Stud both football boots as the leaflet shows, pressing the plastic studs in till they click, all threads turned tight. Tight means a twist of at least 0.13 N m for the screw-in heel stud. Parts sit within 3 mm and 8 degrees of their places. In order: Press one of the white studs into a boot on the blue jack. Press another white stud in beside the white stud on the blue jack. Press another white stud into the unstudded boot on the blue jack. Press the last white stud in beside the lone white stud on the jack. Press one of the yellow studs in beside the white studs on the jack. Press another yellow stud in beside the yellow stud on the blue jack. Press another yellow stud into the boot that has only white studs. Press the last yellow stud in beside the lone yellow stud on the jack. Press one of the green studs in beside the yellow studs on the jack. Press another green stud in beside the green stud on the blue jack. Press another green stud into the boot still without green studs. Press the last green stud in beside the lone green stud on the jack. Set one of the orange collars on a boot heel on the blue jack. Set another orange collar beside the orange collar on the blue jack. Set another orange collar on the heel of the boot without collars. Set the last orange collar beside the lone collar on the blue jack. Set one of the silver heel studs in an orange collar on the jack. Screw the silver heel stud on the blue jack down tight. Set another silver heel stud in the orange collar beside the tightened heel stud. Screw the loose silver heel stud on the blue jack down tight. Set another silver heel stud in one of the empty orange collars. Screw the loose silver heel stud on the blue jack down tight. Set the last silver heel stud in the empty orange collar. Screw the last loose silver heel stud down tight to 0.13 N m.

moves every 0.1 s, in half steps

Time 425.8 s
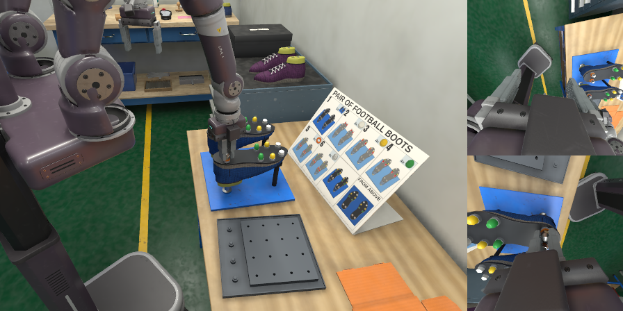C538 R498639423500600500408500461016e474518408 L428587496500600500599500485094e387483464

R498500500500608500500
R498500500502606500500
R498500500502608500500e496504496 Le500498500
R498500500502608500500
R498500500500584500500
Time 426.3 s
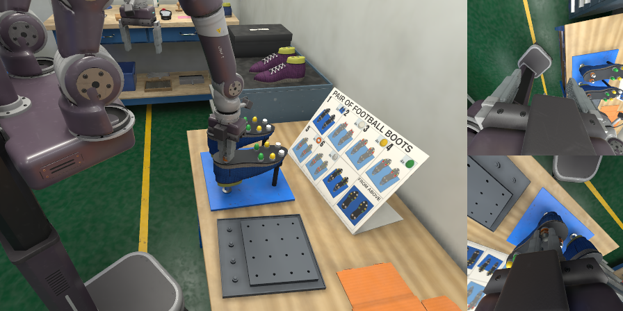C538 R498639423500600500418500557016e473518408 L428587496500600500599500485094e387483464

R498500500500540500500
hold
hold
R498500500500500500510
R498500500500500500508
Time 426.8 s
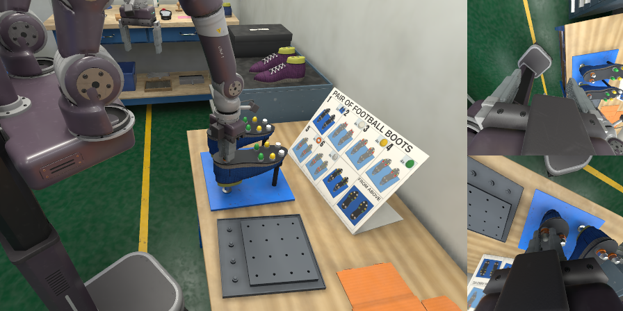C538 R498639423500600500430500571026e473518408 L428587496500600500599500485094e387483464

R498498498500492500500
R498496498500454500500
R498496500500414500500
R498496500500396500500
R498496500500392500500
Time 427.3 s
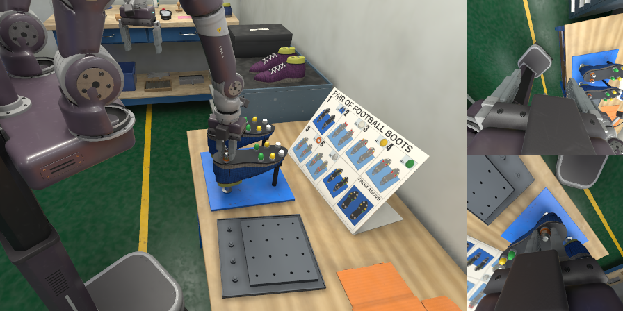C538 R498639423500600500404500526024e474518408 L428587496500600500599500485094e387483464

R500496500500392500500
R500496500500392500500
R498496498500392500500
R498496498502392500500e494502495 Le500498500
R498496498502394500500
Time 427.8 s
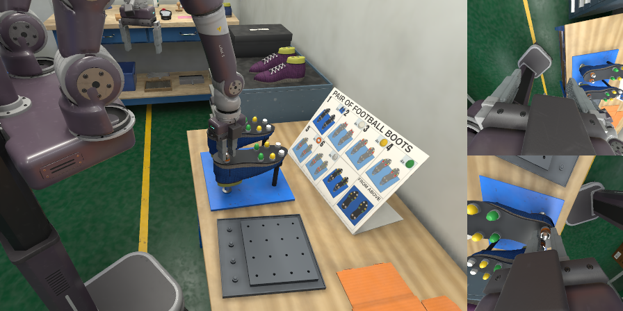C538 R498639423500600500426500432024e473518408 L428587496500600500599500485094e387483464

R498496500500392500500
R498498500500392498500
R498498500500392498500
R498498498500392500500
R498498500498394500500
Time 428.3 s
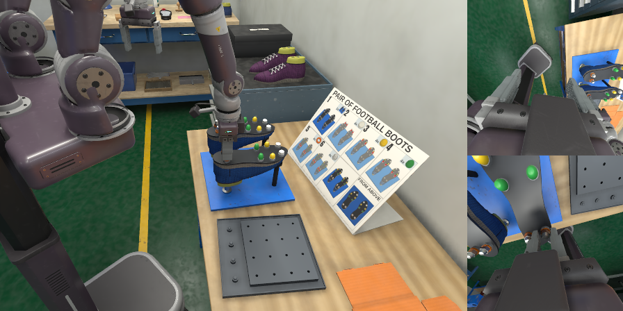C538 R498638423500600500508500400024e473518407 L428587496500600500599500485094e387483464

R498498500498392500500
R496498498500392500500
R496500498500392500500
R498500500500394498500
R500500500500392500500
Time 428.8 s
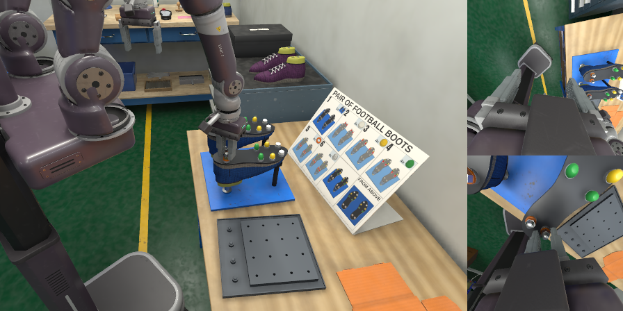C538 R498638423500600500593500463024e473518408 L428587496500600500599500485094e387483464

R498500498500394500500
R498500498500392500500
R498500500500392498500
R498500500500392498500
R498500500500392500500e496506498 Le500498500
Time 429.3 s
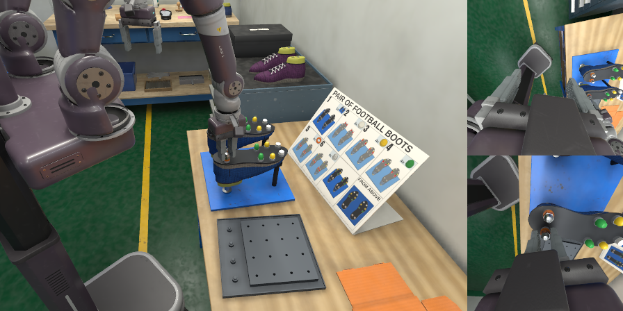C538 R498639423500600500581500559024e474518408 L428587496500600500599500485094e387483464

R498500500500394500500
R498500498500400498500
R498500498500438498500
R498500498500478500500
hold
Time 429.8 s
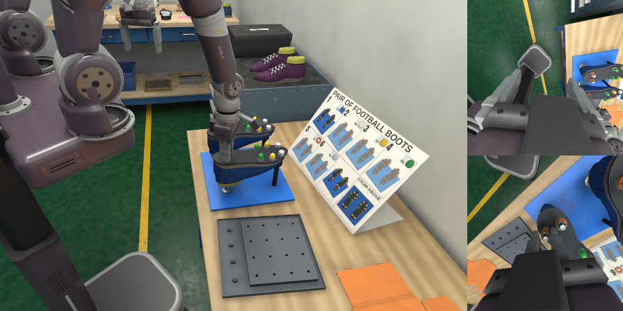C538 R498639423500600500526500597024e473519408 L428587496500600500599500485094e387483464

R498498500
R498498500500502500476
hold
hold
hold
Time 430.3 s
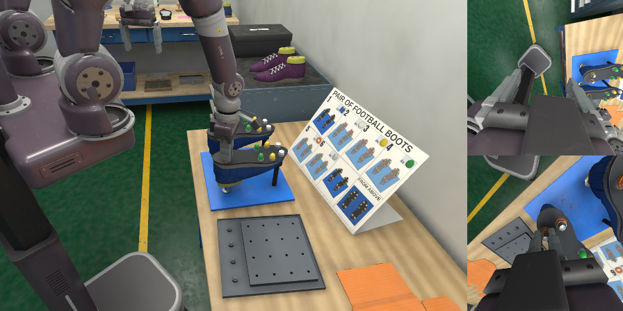C538 R498639423500600500526500596016e473519408 L428587496500600500599500485094e387483464

R498498498500508500500
R498498498500544500500
R498500500500584500500
R498500500500604500500
R498500500500606500500
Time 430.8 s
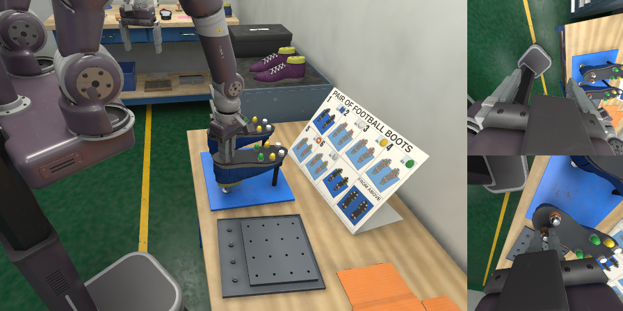C538 R498639423500600500571500570016e474518408 L428587496500600500599500485094e387483464

R498500498500608500500
R498500498500606500500
R498500498500608500500
R498500498500608500500
R498500500502608500500
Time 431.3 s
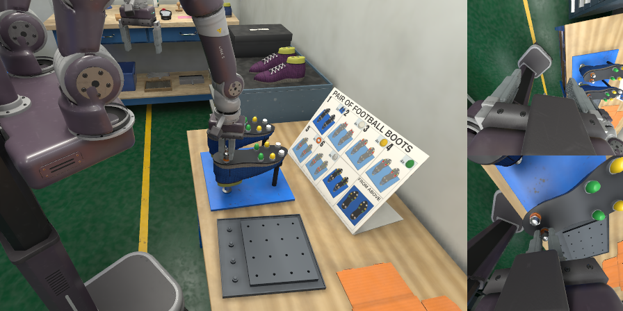C538 R498640423500600500597500477016e474518408 L428587496500600500599500485094e387483464

R498500500502608500500
R498500500500608500500e496504498 Le500500500
R498500500500606500500
R498500500500606500500
R498500498502606500500
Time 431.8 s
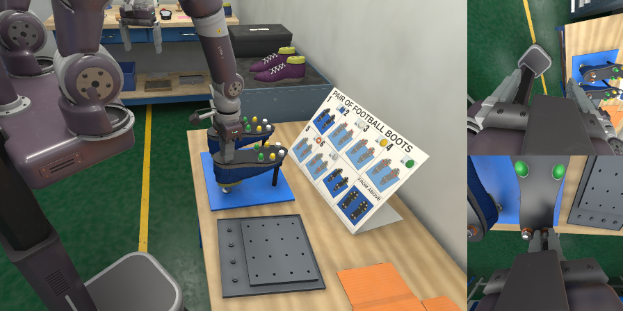C538 R498640423500600500534500406016e473519408 L428587496500600500599500485094e387483464

R498500498502608500500
R498500500500608500500
R498500500500608500500
R498500500502608500500
R498500500502606500500
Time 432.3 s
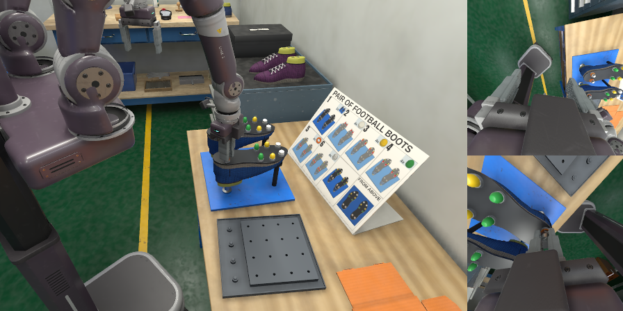C538 R498640423500600500438500422016e474518408 L428587496500600500599500485094e387483464

R498500498500608500500
R498500498500608500500e496504498 Le500500500
R498500500500608500500
R498500500500606500500
R498500500502608500500
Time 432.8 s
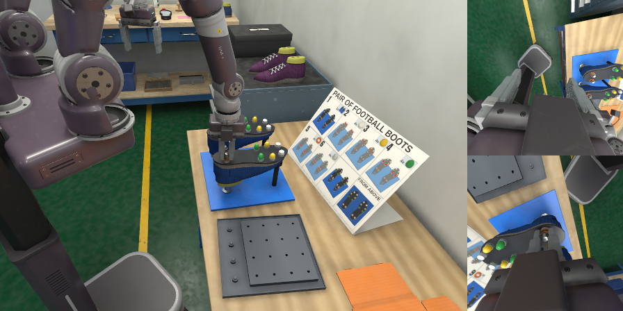C538 R498640423500600500401500511016e473519408 L428587496500600500599500485094e387483464

R498500500500608500500
R498500498500600500500
R498500498500564500500
hold
hold
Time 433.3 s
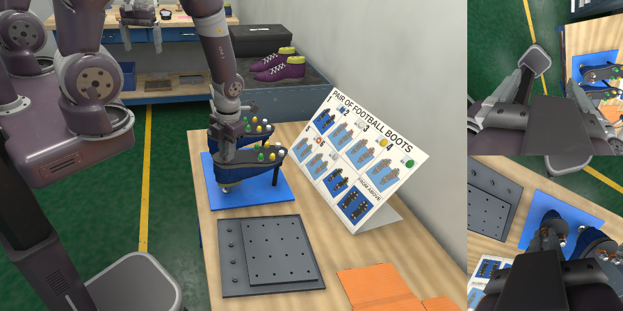C538 R498640423500600500430500571016e474519408 L428587496500600500599500485094e387483464

hold
R498498500500500500510
R498498500500500500508
hold
hold
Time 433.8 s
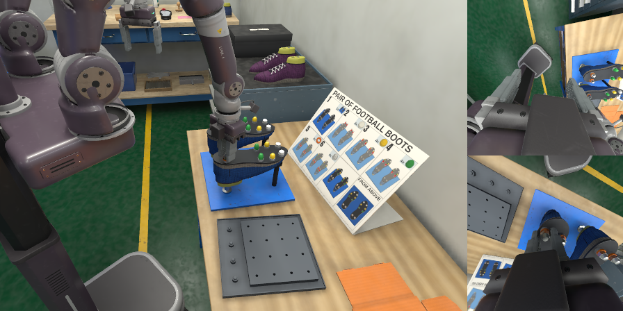C538 R498640423500600500430500571024e474519408 L428587496500600500599500485094e387483464

R498498498500476498500
R498498498500432498500
R498496500500404500500
R498496500500394500500
R498496500500392500500
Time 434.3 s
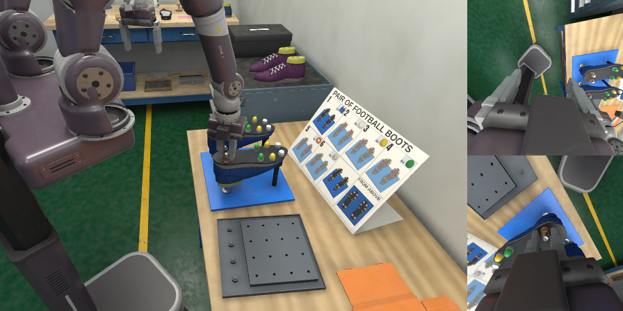C538 R498639423500600500401500516024e474518408 L428587496500600500599500485094e387483464

R500496500500394500500
R498496498500392500500e494502495 Le500500502
R498496498500392500500
R498496500500390500500
R498496500500392500500
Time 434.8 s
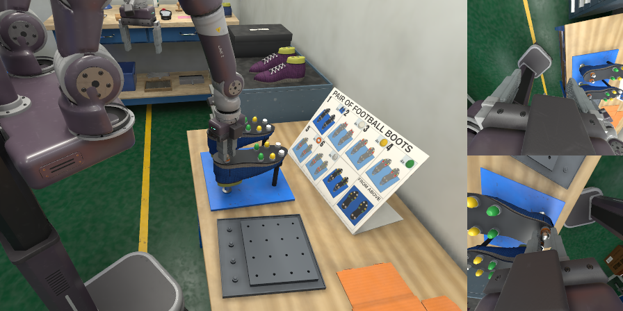C538 R498639423500600500433500425024e473518408 L428587496500600500599500485094e387483464

R498498500500392500500
R498498498500394500500
R498498498500392500500
R496498498500392500500
R496498500500392498500
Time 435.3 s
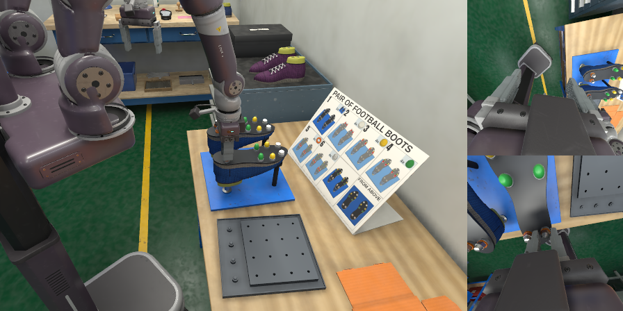C538 R498639423500600500527500404024e473518408 L428587496500600500599500485094e387483464

R498498500500392498500
R498500500498394500500
R498500498498392500500
R498500498500392500500
R498500498500394500500
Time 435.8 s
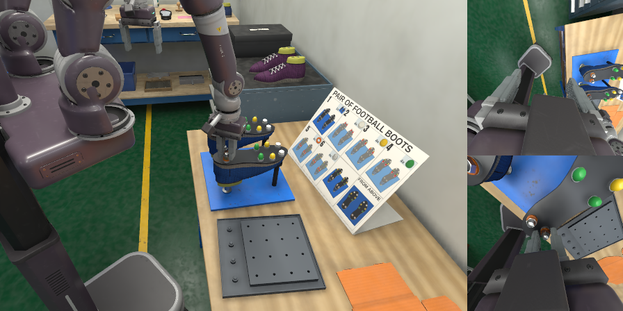C538 R498639423500600500596500472024e474518408 L428587496500600500599500485094e387483464

R498500500500394498500
R498500500500392498500e496504500
R500500500500392500500
R500500500500394500500
R498500498500394500500
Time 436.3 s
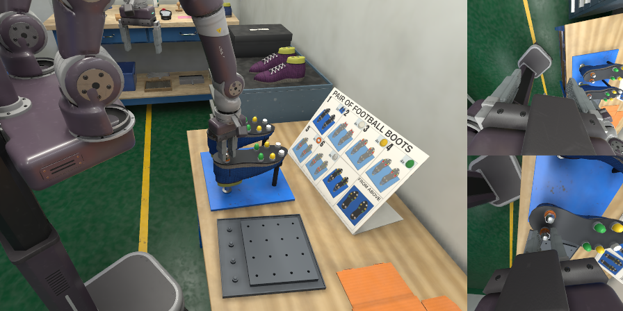C538 R498639423500600500575500566024e474518408 L428587496500600500599500485094e386484464

R498500498500392500500
R498500500500416498500
R498498500500458498500
hold
hold
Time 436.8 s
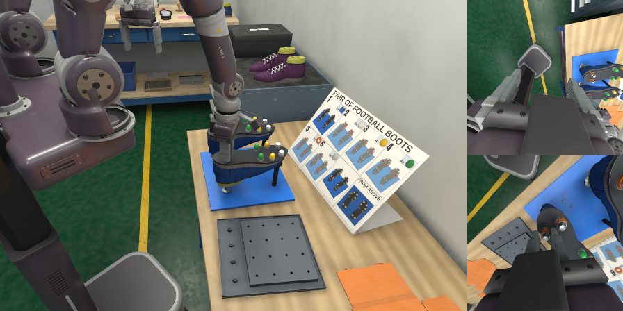C538 R498640423500600500526500597024e474518408 L428587496500600500599500485094e386484464

hold
R498500498500500500476
hold
R498498500
hold
